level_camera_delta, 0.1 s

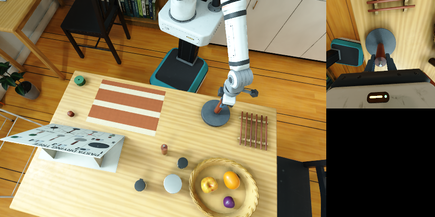R 273 806 360, 0 100 0, -22 0 -98, 30. Base. Camera 1719, -2 93 38, 100 2 0

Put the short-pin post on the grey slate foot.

R500499500500556500471
